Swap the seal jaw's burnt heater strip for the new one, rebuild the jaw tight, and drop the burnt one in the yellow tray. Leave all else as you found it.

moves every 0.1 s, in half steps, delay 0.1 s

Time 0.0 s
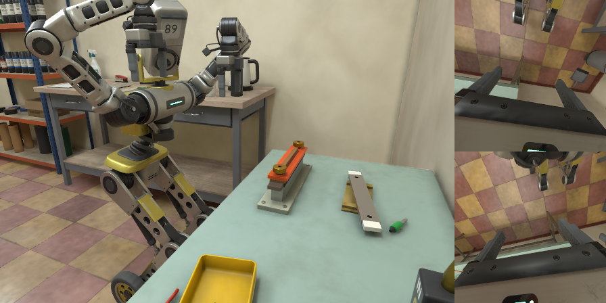C520 R441521473500600500546500589110e374494467 L499541520500600500546500589110e509498591

hold
B500500497
B500500488
B500500476
B500500465
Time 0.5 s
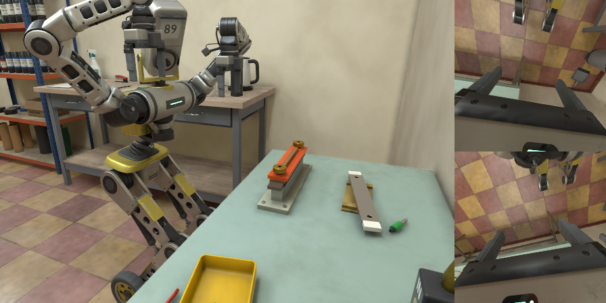C520 R439521473500600500548500588110e373494468 L498541519500600500548500588110e510498589

R498500500 B500500454
B500500444
L498500498 B500500436
B500500430
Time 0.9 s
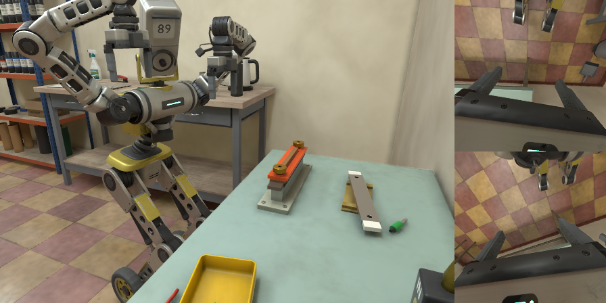C520 R429521471500600500558500581110e362494475 L493541509500600500558500581110e513498578

B500500425
B500500422
R498500500 B500500421
B500500422
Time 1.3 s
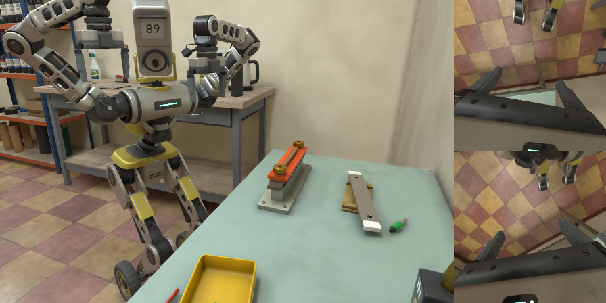C520 R410521472500600500575500567110e346494490 L481541495500600500575500567110e516498557

B500500425
B500500429
B500500436
B500500444
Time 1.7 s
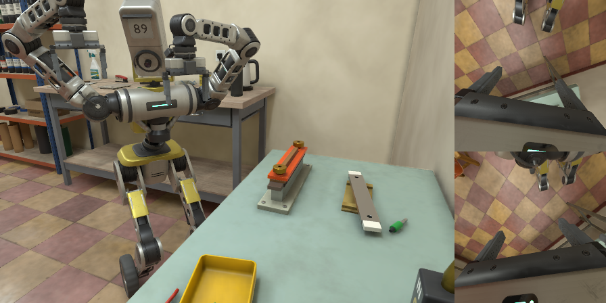C520 R389521478500600500589500546110e332494509 L464541482500600500589500546110e513498536

R502500500 B500500453
B500500463
B500500474
L502500500 B500500486
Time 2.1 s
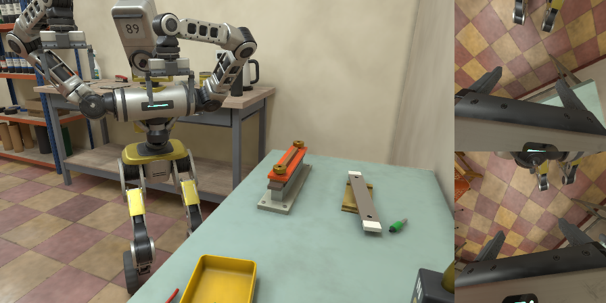C520 R379521483500600500594500534110e327494522 L454541477500600500594500534110e509498523

R502500498 B502500496
L502500500 B510500501
B520500501
B532500500
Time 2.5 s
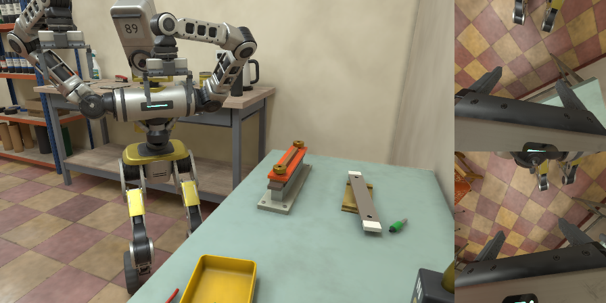C520 R379521481500600500594500533110e326494523 L454540475500600500595500533110e509498519

B541500500
B550500500
B557500500
B562500500
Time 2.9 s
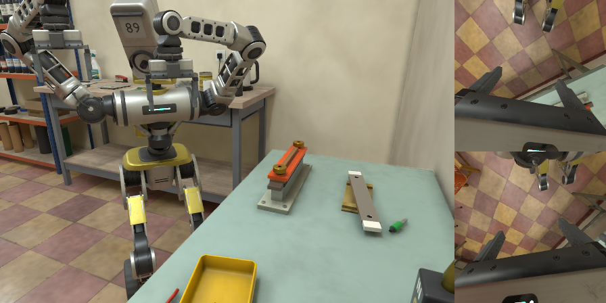C520 R385521463500600500594500533110e332494507 L460541457500600500595500533110e515498504

B566500500
B568500500
B568500500
B566500500
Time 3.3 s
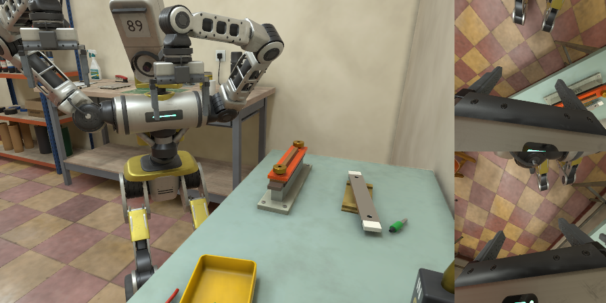C520 R393521440500600500594500533110e341494481 L468541434500600500595500533110e524498477

B563500500
B558500500
B551500500
B543500500
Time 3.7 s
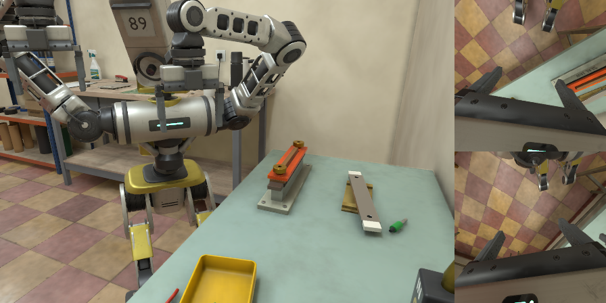C520 R403522411500600500594500533110e350494455 L478541405500600500595500533110e533498452

B534500500
B524500500
B514500500
B504500502
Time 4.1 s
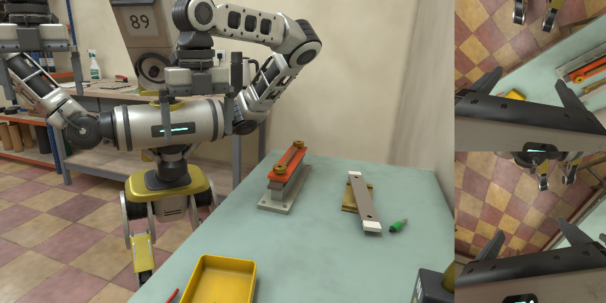C520 R407522399500600500594500533110e355494441 L482541393500600500595500533110e538498437

B500500509
B499500519
L502500500 B500500530
B500500540
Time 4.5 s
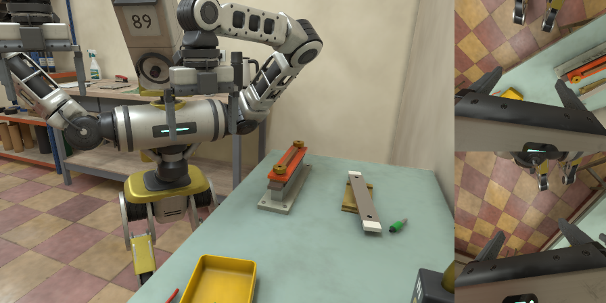C520 R410521397500600500593500536110e356494437 L485541393500600500593500536110e539498438

B501500550
B501500558
R502500498 B500500565
L502500500 B500500571
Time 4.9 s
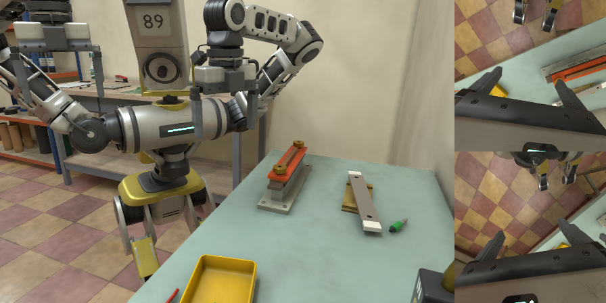C520 R423522391500600500586500550110e362494424 L497541400500600500586500550110e543498451

B500500575
B500500579
B500500581
B500500581
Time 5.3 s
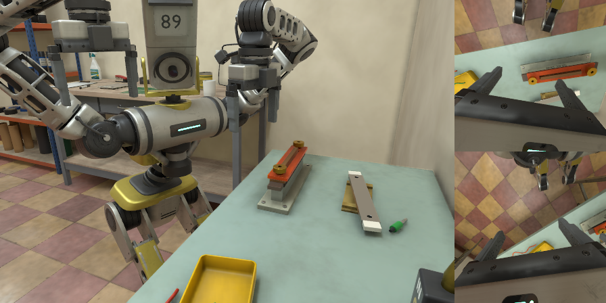C520 R439521387500600500575500566110e375494406 L510541410500600500575500566110e545498472

B500500579
B500500577
B500500573
B500500568
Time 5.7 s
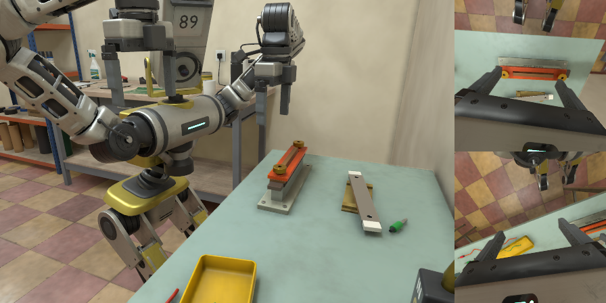C520 R460521387500600500557500582110e393494389 L523541426500600500557500582110e543498494

B500500561
B500500553
B500500544
B500500534
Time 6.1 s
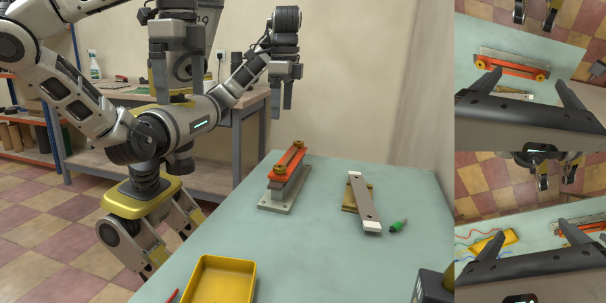C520 R477521390500600500539500592110e409494380 L531541441500600500539500592110e537498511

B500500524
R498500500 L498500498 B500500513
hold
hold
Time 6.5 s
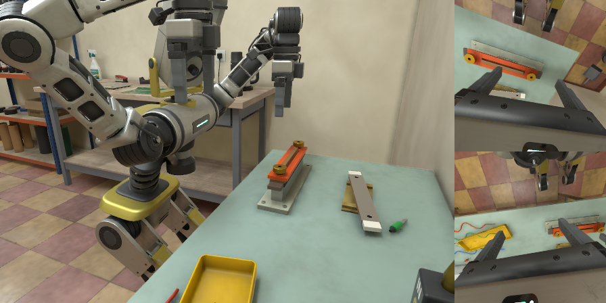C520 R481521392500600500534500594110e416494377 L533541446500600500534500594110e533498517

hold
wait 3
R498500498500504498500
R499498496502508498500
R497498493503512497500
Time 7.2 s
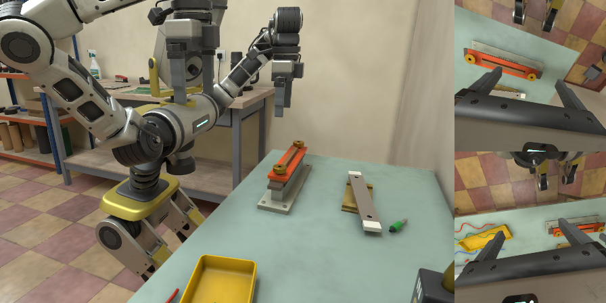C520 R481521392501600500535500594110e416494377 L533541446500600500534500594110e533498517

R497498493503516495500
R496498491504522493500e488514489
R495498487506526493500e487518485
R495498485508530492500e485518486
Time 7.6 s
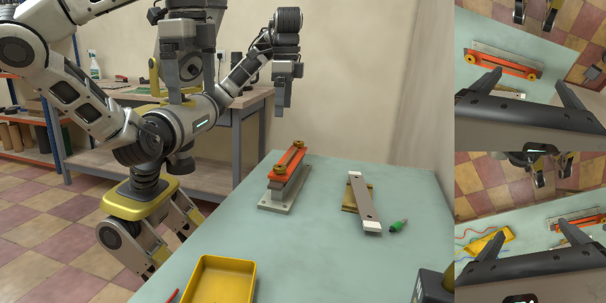C520 R480521390504600502546496589110e414496376 L533541446500600500534500594110e533498517

R495496485510532490500e482520488
R493496484510536490500e480524487
R492498480512540490500e479528485
R492498480514544491500e479530483
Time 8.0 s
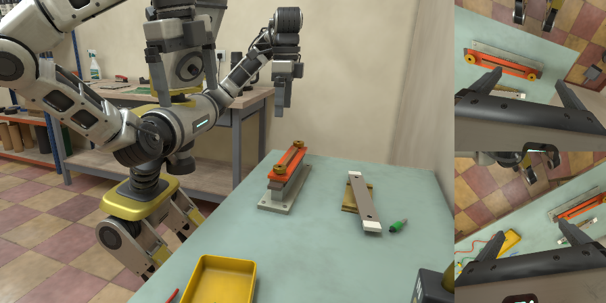C520 R479520387512599507565486575110e410501373 L533541446500600500534500594110e534498517

R493498478519546490500e480532481
R495500478521548490500e480536479
R495500478523550491500e482538480
R495502478526552494500e484542478
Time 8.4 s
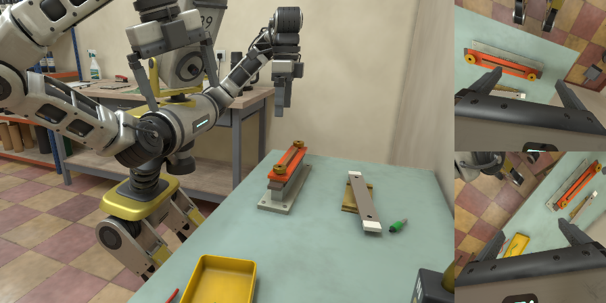C520 R478520382523596514584473546110e405508369 L533541446500600500534500594110e534498517

R497502477530554494500e487544477
R499504477532554495500e489546475
R501504478534554495500e491546475
R504504480537554498500e495548474
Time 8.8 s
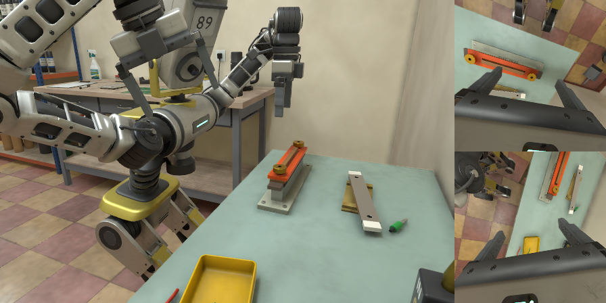C520 R477521377535591523593463504110e402517364 L533541446500600500534500594110e533498517

R506504481541554501500e502550472
R510506484544552504500e506550473
R511506486546550506500e510548474
R515506487547550510500e514548472
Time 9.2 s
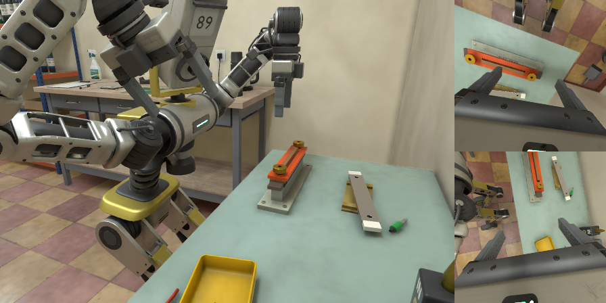C520 R478521373547582533585469457110e402528358 L533541446500600500534500594110e534498517

R519506490548548513500e521546472
R522506493550546515500e529542472
R525506497549544519500e535542471
R531506501550542523500e537538473
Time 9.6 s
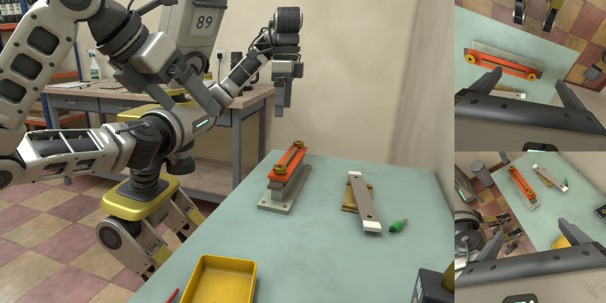C520 R481523371553574542568493427110e406538352 L533541446500600500534500594110e534498517

R534508505549538527500e541534474
R535512508546536531500e544528475
R538514513546536535500e546524477
R541518517542534540500e554520479
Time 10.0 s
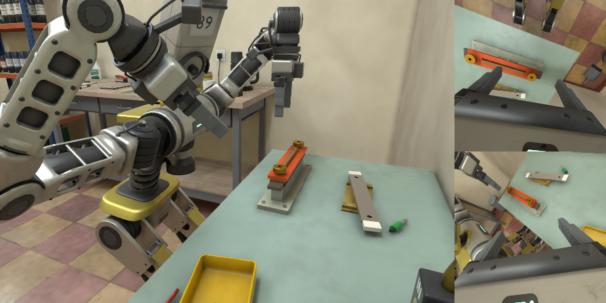C520 R489525372554566553537537415110e415545347 L533541446500600500534500594110e533498517

R543522520537532545500e562516481
R544524524532532550500e559506482 Le500498502
R545528528527532553500e558498488
R544530532523534554500e561494491
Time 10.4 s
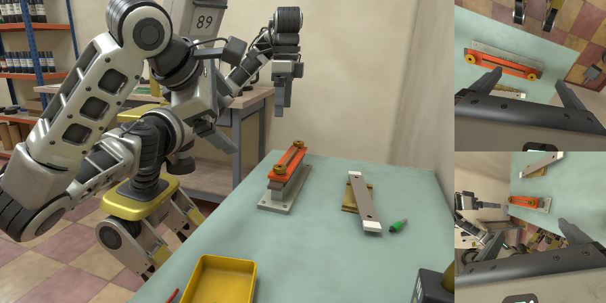C520 R498529376546566559501566425110e427549343 L533541446500600500534500594110e533498517

R543532536516534555500e563490494
R539530535509534553500e558482497
R535530536505536552500e553476500
R531530534499538549500e551472503
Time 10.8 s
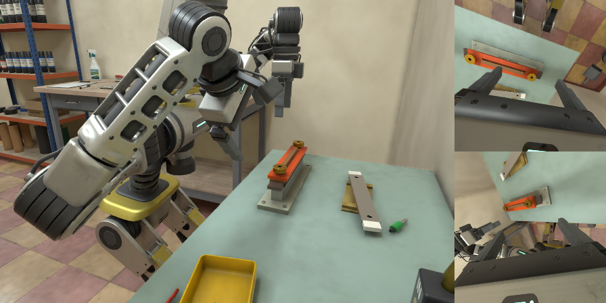C520 R507535383532575558456566439110e440546341 L533541446500600500534500594110e533498517

R528528533496538546500e550472505
R524526530492540543500e547466509
R521524527487540538500e541468509
R518522522484540535500e538464513
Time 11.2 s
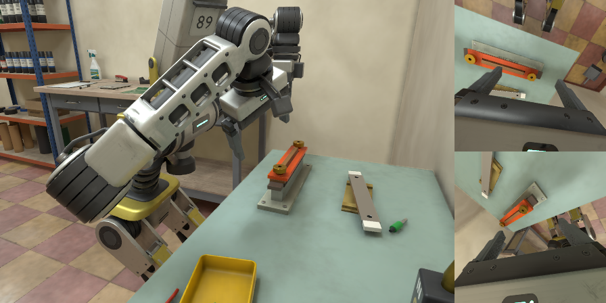C520 R513542390519585549421543456110e451540342 L533541446500600500534500594110e533498517

R516522518483540531500e534462514
R515520516484542527500e528464514
R512518511483540523500e525464516
R510516508481538520500e523468515
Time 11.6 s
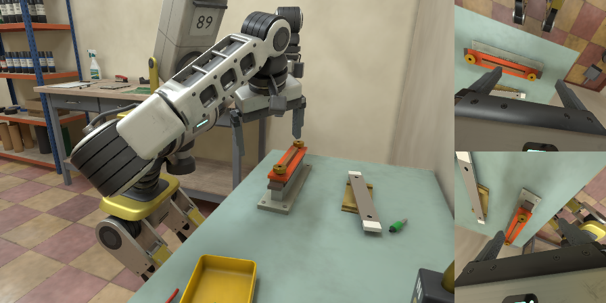C520 R517546395510594533404518479110e458532345 L533541446500600500534500594110e533498517

R509512506480536516500e519466517
R508512502480534514500e515468516
R504510499483532511500e511470515
R504508499484530509500e509474514
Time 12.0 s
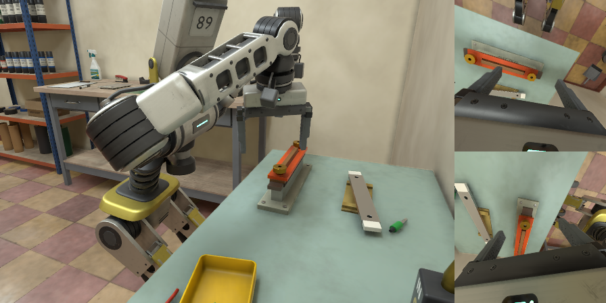C520 R519549396504598517400504504110e463525348 L533541446500600500534500594110e533498517

R504506499484526507500e511476515
R503506497487522505500
R501504496489520504500
R501504496491516502500
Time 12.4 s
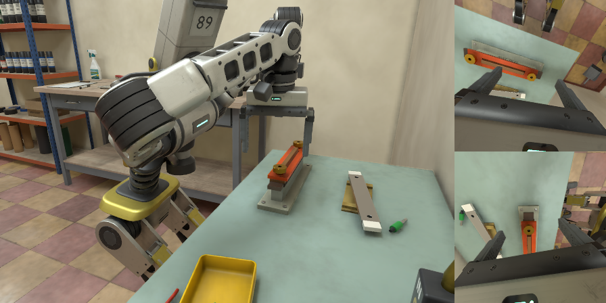C520 R520551395501600506403500524110e465520351 L533541446500600500534500594110e533498517

R502502498494512501500e500486508
R502502498496506501500
R500500500
R500500500500502500500
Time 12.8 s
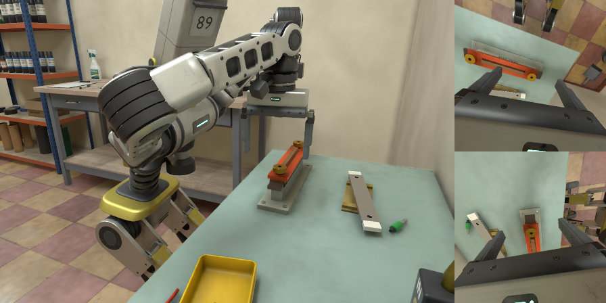C520 R520552395500600500405500533110e465518352 L533541446500600500534500594110e533498517

hold
hold
R503498505500494500480 L504504499500506500480
R506498512500486500460e505488507 L510508500500512500460
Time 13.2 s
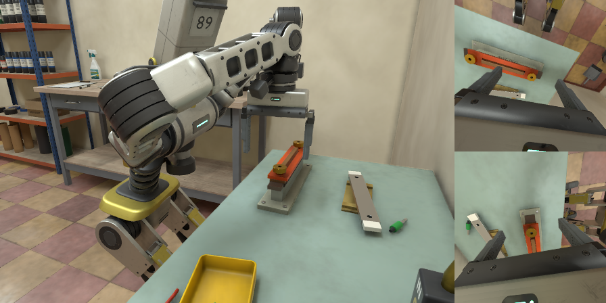C520 R520552395500600500406500534110e465518352 L533541446500600500534500594110e533498517

R509496523500476500471 L518516500500522500471
R512494529498470500474 L527522500500532500474
R514496530500470500500 L531526499500538500500
R513498525500474500500 L533526499500538500500
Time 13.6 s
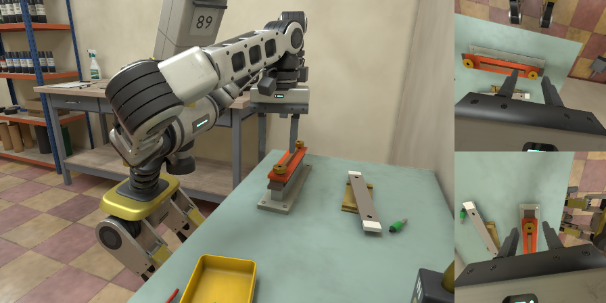C520 R522551398500600500402500521049e468515355 L535543446500600500545500589049e536501517

R507502516500482500500 L529526498500536500500
R505510507 L527524500500532500500
R502520502 L518518500500524500500
R500528500500500500500 L513514499500514500500
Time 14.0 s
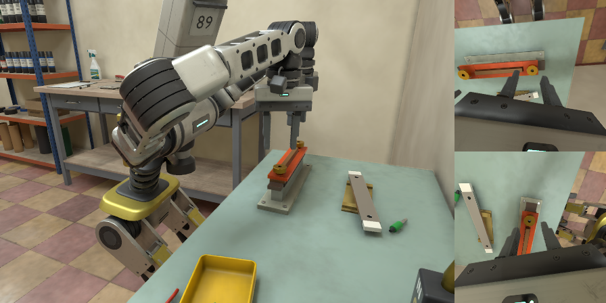C520 R524551403500600500400500505044e472515356 L543549446500600500570500572044e541507517

R498524498 L504518499500506500500
R500516498 L502524500e501502504
R500508500 L500526500
L500522500
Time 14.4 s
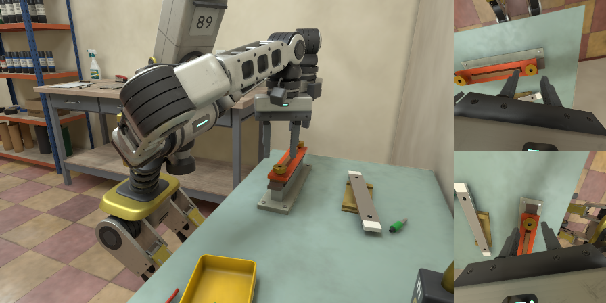C520 R524556403500600500400500505044e472517355 L544553446500600500574500567044e543509517

L500514500
hold
hold
hold
R502506502 L500506500
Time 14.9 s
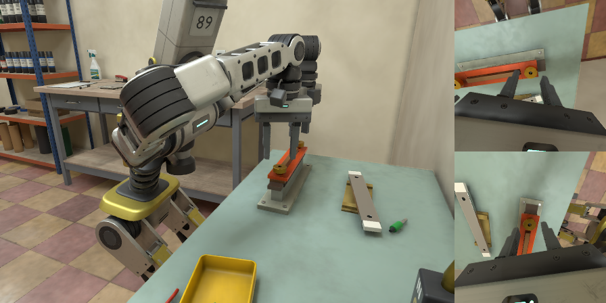C520 R524556403500600500400500505044e472517355 L544556446500600500574500567044e543510517

R503514503 L502514502
R504524501 L502524502
R502528500 L502528500
R500524500 L500524500
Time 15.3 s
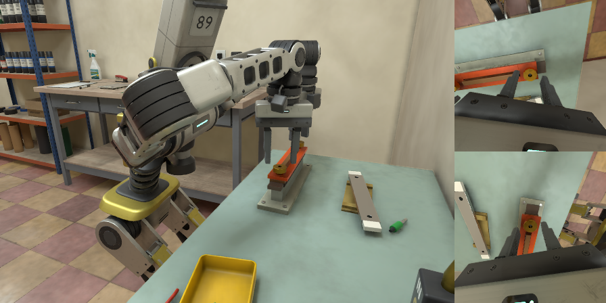C520 R524560403500600500400500505044e472518355 L544560446500600500574500567044e544511518

R498516500 L500516500
hold
hold
hold
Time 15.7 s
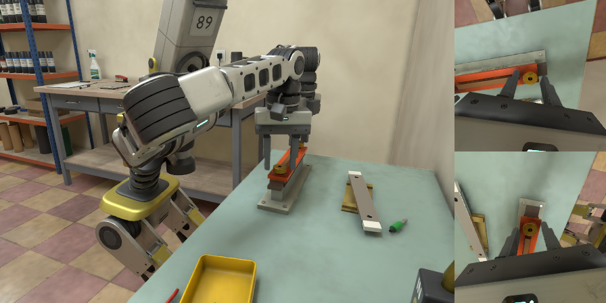C520 R524563403500600500400500505044e472520354 L544563446500600500574500567044e545512518

R500500500500500500460 L500500500500500500460
R500500500500500500460 L500500500500500500460
R500500500500500500460 L500500500500500500471
R500500500500500500490
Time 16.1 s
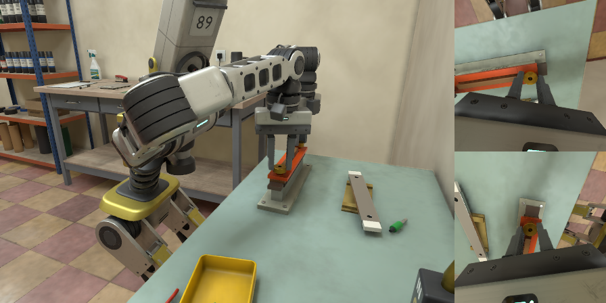C520 R524563403500600500400500505027e472520354 L544563446500600500574500567027e545512518

R500500500500500500490
R500500500500500500490
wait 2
R500500500500464500500 L500500500500470500500
R500500500500428500500 L500500500500438500500
R500500500500404500500e505512497 L500500500500410500500e481474502
R500500500500392500500 L500500500500396498500
